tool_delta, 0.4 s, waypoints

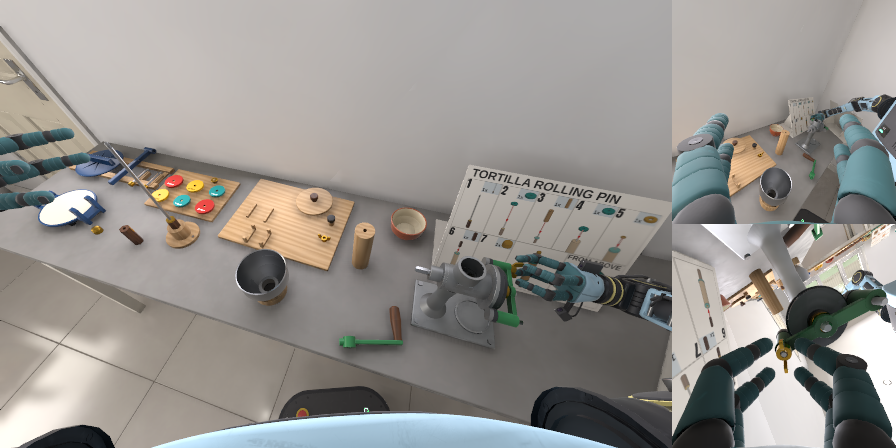R 402 491 248, -96 0 28, -24 -50 -83, 22, tips 19 -19 131, 19 19 131, -19 19 131, -19 -18 131. L -370 211 262, 91 7 40, 40 -26 -88, 112, tips 19 66 131, 19 -66 131, -19 -66 131, -19 66 131. Base. Camera 1442, 0 79 61, 100 0 0

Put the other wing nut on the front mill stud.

R428504527513530495500t500500500i500500500m500500500r500500500 L500500501500500500500 B500500500
